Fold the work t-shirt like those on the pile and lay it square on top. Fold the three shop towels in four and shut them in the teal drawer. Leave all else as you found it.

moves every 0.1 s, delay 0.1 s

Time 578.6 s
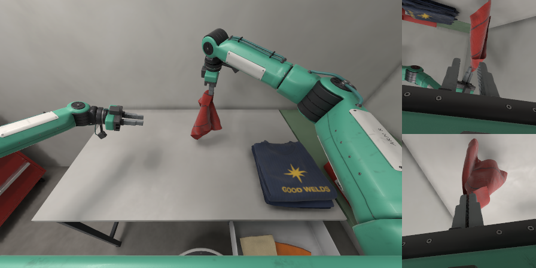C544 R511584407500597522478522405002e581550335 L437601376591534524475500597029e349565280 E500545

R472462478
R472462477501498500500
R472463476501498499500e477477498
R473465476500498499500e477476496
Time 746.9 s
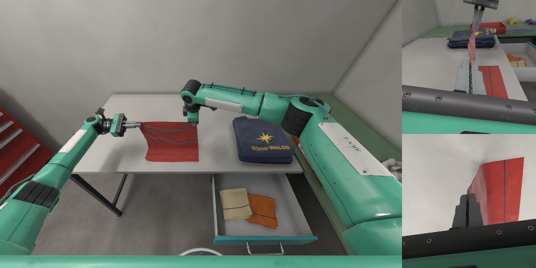C544 R492624395500597526501526403002e574564336 L425621393599504510509526404002e376610293 E500545

R501520516504500501500 L502520516504499503500
R501516513504500500500 L502516513503499502500
R501510509 L501511509502499502500
R501504504
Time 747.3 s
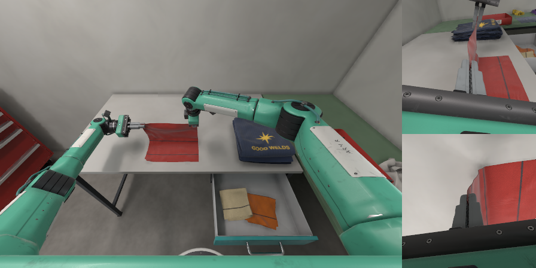C544 R492632402500595530501530405002e571568335 L425629400599506511509530405002e384609301 E500545

L501500499
R501499498501500500500
hold
hold
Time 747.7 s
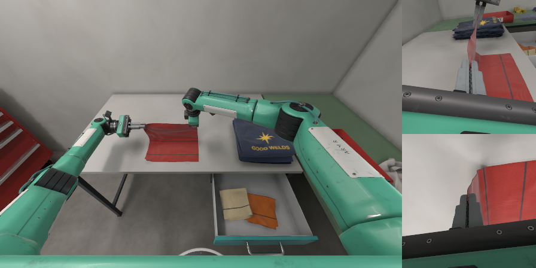C544 R492633402500595531501531405002e570569336 L425630401599507511509531405002e385609303 E500545

hold
L501498499501500500500
hold
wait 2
R501499498502500500500 L502499497501500501500
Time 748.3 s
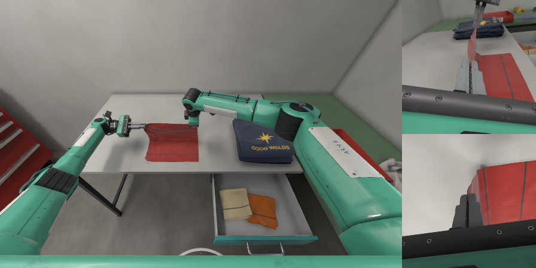C544 R492633402500595531501531405002e570569335 L425630401599507511509531405002e385609303 E500545

R501500497503500500500 L502500496502501502500
R501501496505500500500 L501501495504502504500
R502502496506500501500 L502501495506502505500
R502502495507500501500 L502501493507502506500
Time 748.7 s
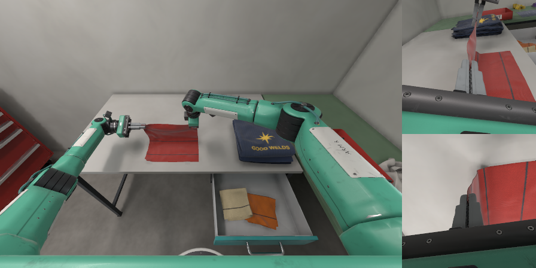C544 R492634402500594535501535406002e572569335 L425631400599510510506534406002e385608303 E500545

R502502493508500500500 L502502492507503507500
R501503491508500500500 L502503491508503507500
R502504491508500500500 L502503490508504507500
R502504491508500500500 L501503489508504506500
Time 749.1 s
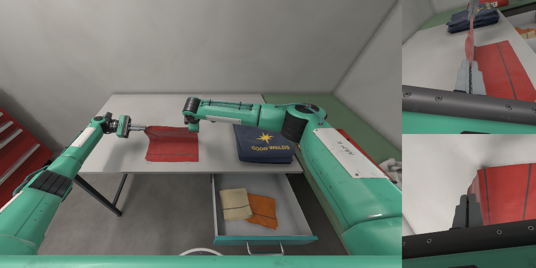C544 R492635399500589545501545411002e575570335 L426632397598518508499544410002e382608300 E500545

R502504490508500500500 L502503489508505506500
R502504489508500500500 L502504488509505506500e494496497
R502504489509500500500 L501504487509505507500e492496496
R502505488508500501500 L501505487509505508500
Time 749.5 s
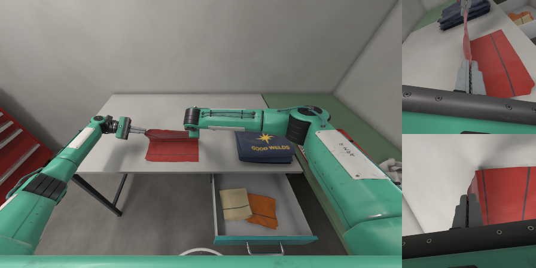C544 R493637395500583555501555417002e579571334 L426635393596526504489554417002e379608298 E500545

R501506487508500501500e503504499 L501506486509506508500
R502506488508500500500 L502506486510506507500
R502507488508500500500 L502507486510507507500
R502509486508500500500 L501508486510508508500
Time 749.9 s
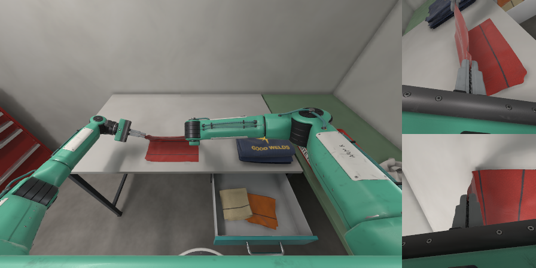C544 R493640391499576565501565424002e580573334 L426637388593536501476563426002e375608294 E500545

R501509486508500500500 L502510486511509508500
R502510486509500500500 L502511485511510508500
R502512486509500500500 L502512485511511509500
R502512487508500500500 L501513485512511509500
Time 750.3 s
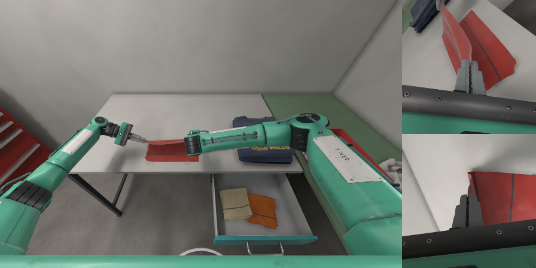C544 R493644385499568574501574432002e581578333 L427642382588547495459570441002e372608291 E500545

R501513486508500500500 L502514485512510508500
R501514487508500500500 L501515486511511508500
R501515487507500500500 L501515487510511507500
R502514489507500500500 L502514488510511506500
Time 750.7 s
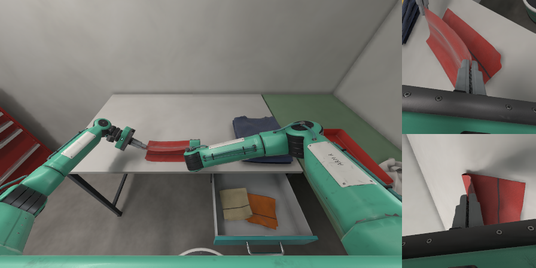C544 R494650380499559581501581441002e581584331 L427649376580559491443572461002e370608289 E500545

R502513490506500500500e494511497 L502514490509510506500
R501510493505500500500 L501511492507508505500
R501507494503500500500 L501507494505505504500
R501504496 L501504496503503502500
